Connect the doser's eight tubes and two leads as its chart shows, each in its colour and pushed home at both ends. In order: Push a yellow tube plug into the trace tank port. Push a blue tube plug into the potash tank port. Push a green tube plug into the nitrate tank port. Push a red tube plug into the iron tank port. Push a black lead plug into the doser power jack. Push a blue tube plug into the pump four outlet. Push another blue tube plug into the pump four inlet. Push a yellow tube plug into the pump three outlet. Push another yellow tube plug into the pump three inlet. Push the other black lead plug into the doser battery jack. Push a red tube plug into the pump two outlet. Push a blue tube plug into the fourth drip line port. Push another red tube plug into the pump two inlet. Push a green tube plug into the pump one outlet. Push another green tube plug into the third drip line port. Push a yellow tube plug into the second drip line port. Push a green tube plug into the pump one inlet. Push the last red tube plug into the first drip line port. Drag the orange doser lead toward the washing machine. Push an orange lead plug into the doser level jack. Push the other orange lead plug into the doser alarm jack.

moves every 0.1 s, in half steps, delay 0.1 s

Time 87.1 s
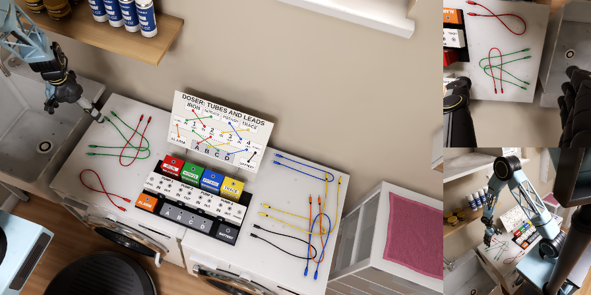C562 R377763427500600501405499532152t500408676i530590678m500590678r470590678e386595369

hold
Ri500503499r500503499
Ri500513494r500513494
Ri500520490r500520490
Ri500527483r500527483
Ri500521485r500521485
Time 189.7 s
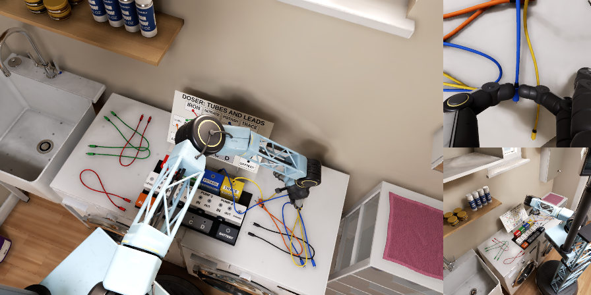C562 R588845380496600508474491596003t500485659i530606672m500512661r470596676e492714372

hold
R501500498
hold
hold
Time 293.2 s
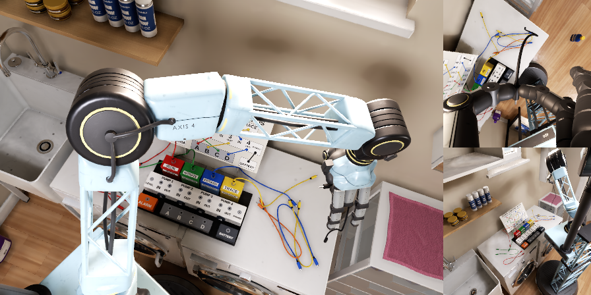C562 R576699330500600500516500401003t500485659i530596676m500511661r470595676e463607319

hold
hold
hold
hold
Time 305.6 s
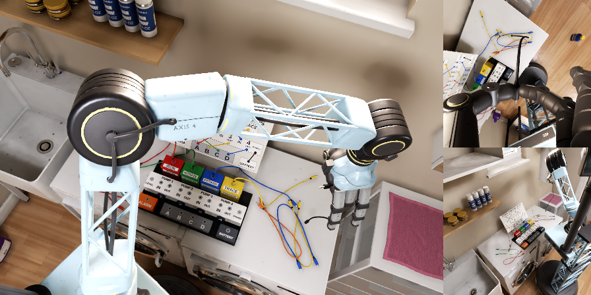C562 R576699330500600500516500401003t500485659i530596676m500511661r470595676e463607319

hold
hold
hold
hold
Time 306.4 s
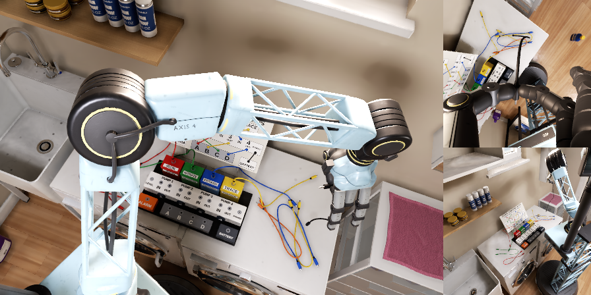C562 R576699330500600500516500401003t500485659i530596676m500511661r470595676e463607319

hold
hold
hold
hold
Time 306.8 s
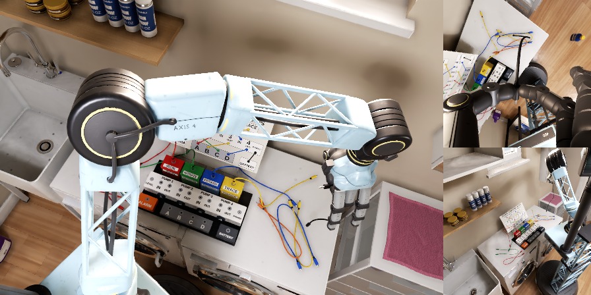C562 R576699330500600500516500401003t500485659i530596676m500511661r470595676e463607319

hold
hold
hold
hold
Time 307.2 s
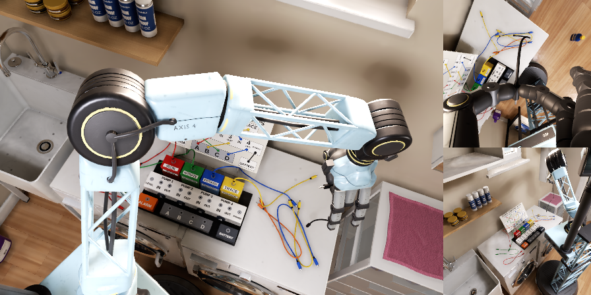C562 R576699330500600500516500401003t500485659i530596676m500511661r470595676e463607319

hold
hold
R510500510
R522500522
R534500533
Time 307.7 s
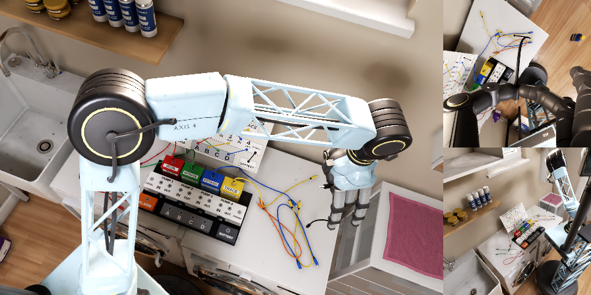C562 R577699331500600500516500401003t500485659i530596676m500511661r470595676e464608319

R540500538
R545500543
R546500544
R547504547
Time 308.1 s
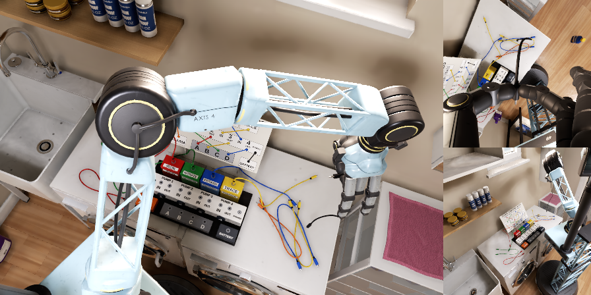C562 R585698339500600500516500401003t500485659i530596676m500511661r470595676e471613326

R547510547
R545536543
R539568538
R524602523e524544539
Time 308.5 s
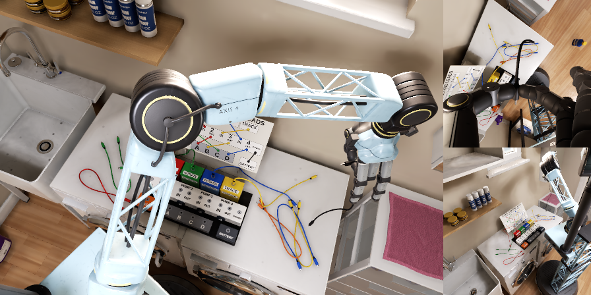C562 R595702348499600499516499401003t500485659i530596676m500511661r470595676e481621332

R510624508502500497500
R498636499501498494500
R495634497502498488500
R487620499504496477500
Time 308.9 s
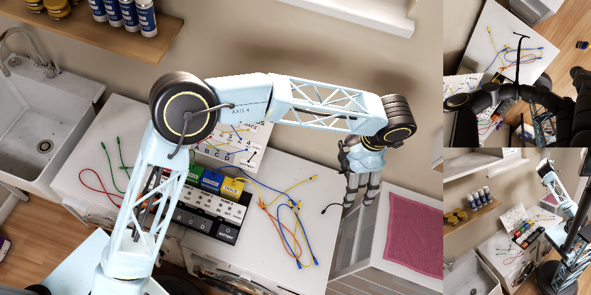C562 R598726351500600500516500401003t500485659i530596676m500511661r470595676e486630340

R475604500506492464500e434500525
R462586499507490458500e418492521
R450570500506492460500
R443556500506494464500
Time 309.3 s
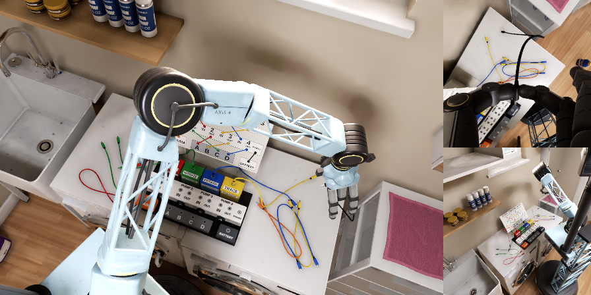C562 R594749352520598505522500402003t500485659i530596676m500511661r470595676e476631345

R439552498506494464500
R449538497504496472500
R468522496502498485500
R485510498501498494500
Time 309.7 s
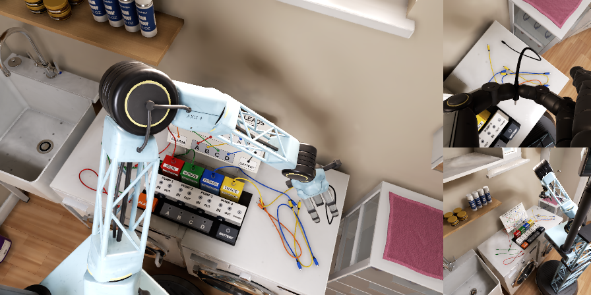C562 R584760353542590510526499403003t500485659i530596676m500511661r470595676e466623340

R491508500500500496500
R490506497500500496500
R488508500500500496500t500516488i500499500m500476484
R493508501503498495500
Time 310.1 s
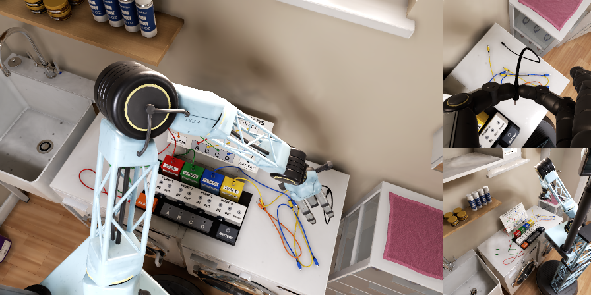C562 R581762352546588511527498404003t500485659i530596676m500511661r470595676e467620336

R493510501
R493508496502500497500
R489506499500500496500
R488506498
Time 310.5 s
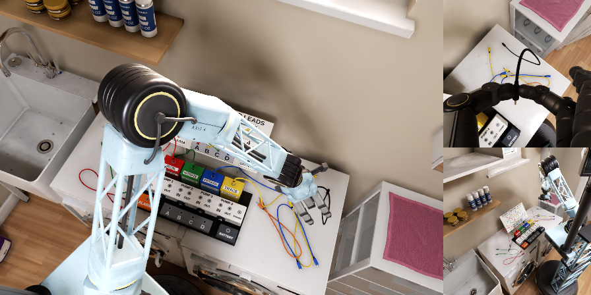C562 R580763353548587513527499404003t500485659i530595676m500511661r470595676e471617331

R488516489498500499500e541482459
R488522489e557480447
R490518492499500497500e559480443
R492504502502498497500e554480443
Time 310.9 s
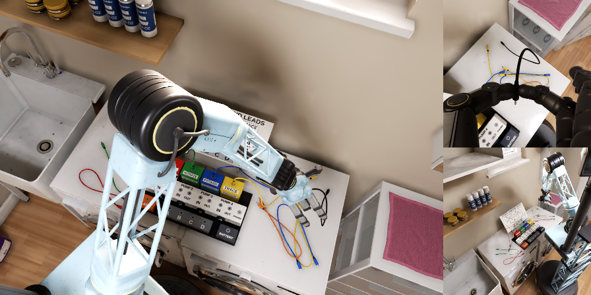C562 R577766351550586512527498404003t500485659i530595676m500511661r470595676e479613322

R492492510504498493500e549480440
R493492508504498493500e536486451
R495500502e524496472
R492506502502498497500e518500485
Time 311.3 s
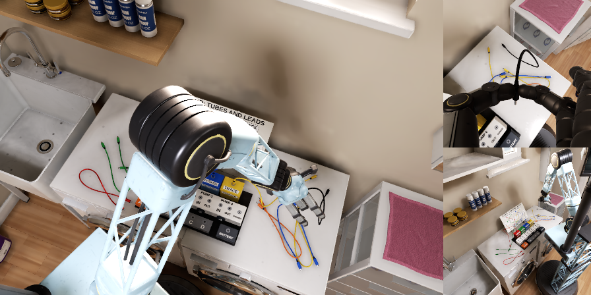C562 R576766352554583514528498404003t500485659i530595676m500511661r470595676e488609312

R490508501502498497500e516500488
R491506500502498497500e515500490
R493504501503498495500e514500492
R492506502e512502495
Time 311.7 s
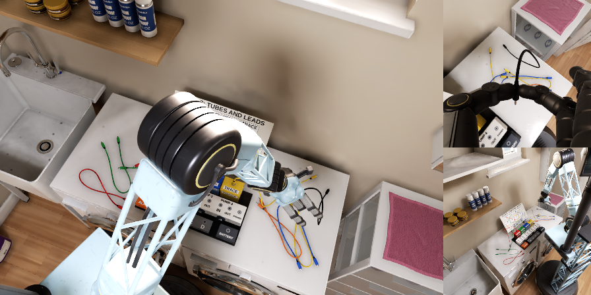C562 R574767353556581516529498404003t500485659i530595676m500511661r470595676e492609309

R490508501500500496500e511504497
R491508500500500496500
R491506500502498497500
R484512500502498492500
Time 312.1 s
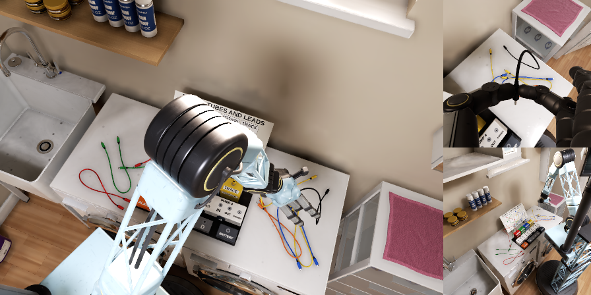C562 R572769353558580516530498405003t500485659i530595676m500511661r470595676e494610308

R462530502504496480500e522524526
R442548505508494470500e518544563
R434552507511492467500e502562595
R437550506510492469500e499572605
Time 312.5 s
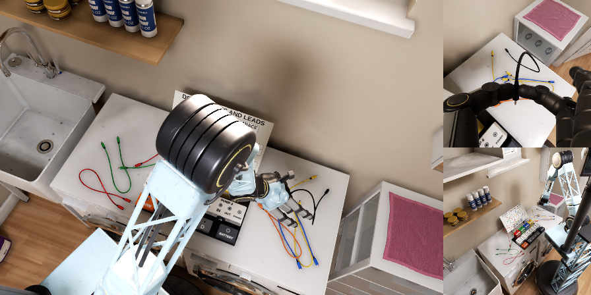C562 R566774353567571520532497405003t500485659i530595676m500511661r470595676e497614314

R442544505511492472500e505580601
R448544503510492474500e509590599
R448544503508494473500e504602600
R448544503508494473500
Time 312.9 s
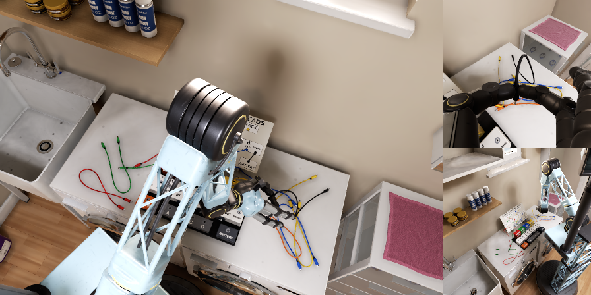C562 R553784354579553530537497407003t500485659i530595676m500511661r470595676e498635339

R448542503510494474500
R451542502510494474500
R453542502510494474500
R452542503510494474500
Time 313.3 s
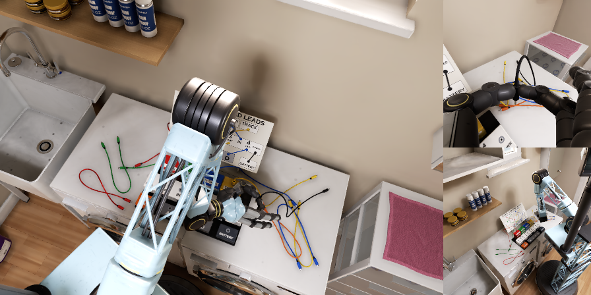C562 R543792355585539536540497408003t500485659i530595676m500511661r470595676e496652353

R458544502512494475500e449636579
R465548501512494475500e430638576
R467550502509494475500e436636561
R469550503509494475500e447634546
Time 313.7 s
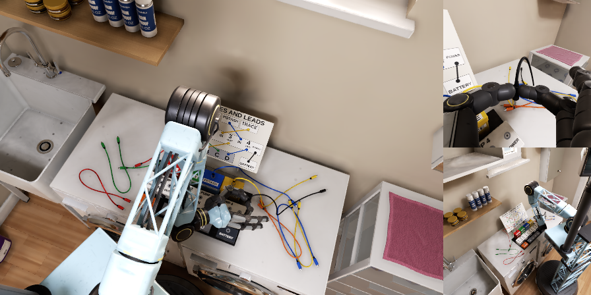C562 R535800356588521542544497410003t500485659i530595676m500511661r470595676e486679369

R475556500510496478500e436634537
R486574501510496483500e404634536
R498586503507498488500
R506576506e399604513
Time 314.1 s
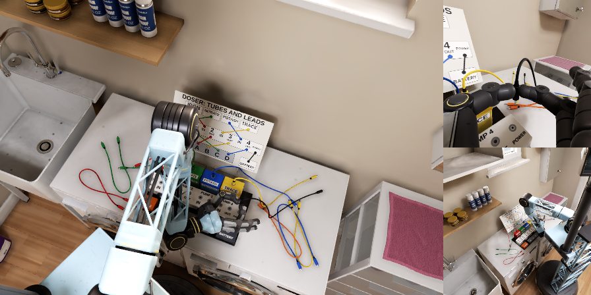C562 R530813356589505546546497411003t500485659i530595676m500511661r470595676e472707378

R512554502e407566508
R501526503e443530503
R500508500499500502500
hold
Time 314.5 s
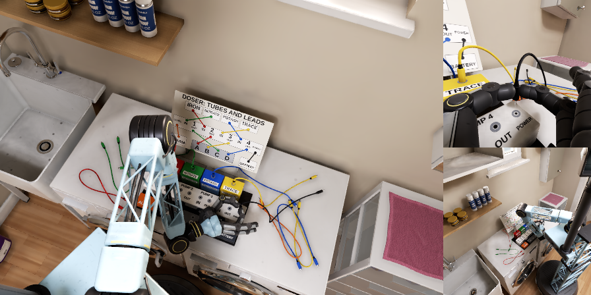C562 R531825357589502546546496411003t500485659i530595676m500511661r470595676e456723379

hold
hold
R500500500
hold
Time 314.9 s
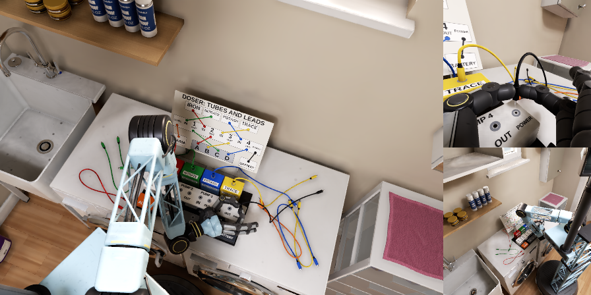C562 R531825357588502547547496412003t500485659i530595676m500511661r470595676e456722379

hold
R499504497499502502500
R498508495498502503500
R497508496
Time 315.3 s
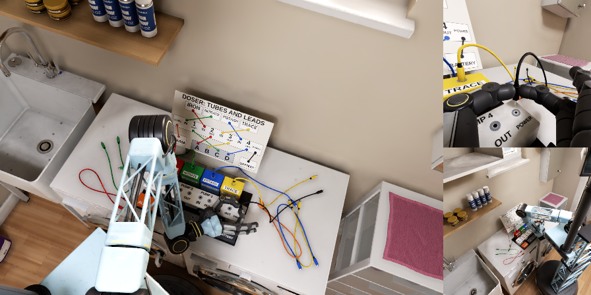C562 R531825357589503546546496411003t500485659i530595676m500511661r470595676e456722379

R499508497
R501510498
R501510498
R500508500
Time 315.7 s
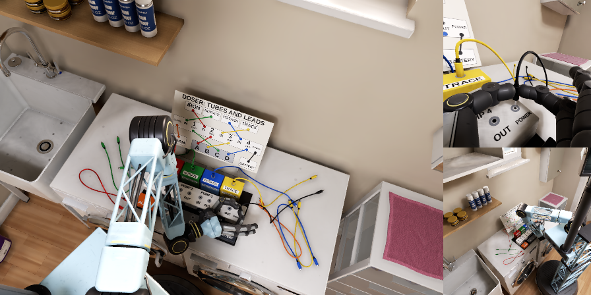C562 R531827356589504546546496411003t500485659i530595676m500511661r470595676e456723379

R500508500
R502510501
R504510500
R503510499
